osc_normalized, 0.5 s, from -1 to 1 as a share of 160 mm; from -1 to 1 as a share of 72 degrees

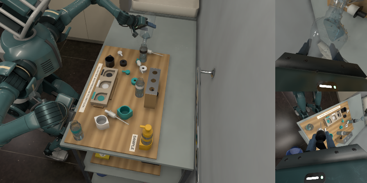R 370 -350 325, -15 59 -79, 23 80 56, 29. L 573 410 192, 69 48 -53, -71 33 -62, 61. Base. Camera 681 -761 1004, -9 63 -78, 98 18 3

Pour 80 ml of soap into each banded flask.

[0.000, 0.000, 0.000, 0.000, 0.000, 0.000, 1.00, 0.002, -0.050, 0.072, 0.106, 0.000, 0.001, 0.07, 0.000, 0.000, 0.000]
